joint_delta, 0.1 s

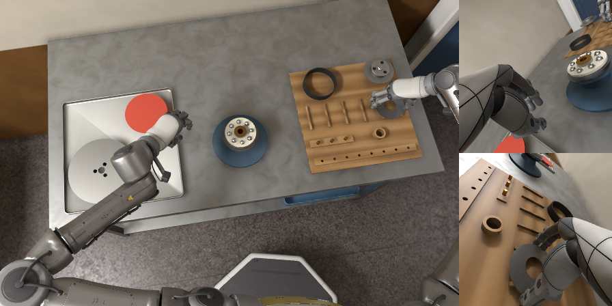R joints 70 54 -53 67 113 -78 -60, 738 -294 23, 1 1 -100, 12 99 1, 87, tips 10 -2 134, 25 103 136, 6 100 135, -11 44 71. L joints 37 105 -47 133 55 -20 46, 571 359 114, 30 -16 -94, -84 43 -34, 22, tips 15 -32 134, 25 -70 136, 6 -69 136, -11 -70 131. Torso joints 545. Base. Camera 198 177 1138, 29 4 -95, 7 -100 -2

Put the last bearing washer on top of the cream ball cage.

R500500500500500500500481t501528500i499487501m500488499r500500497 Lt500500500i500501500m500500500r500500500 B500500500
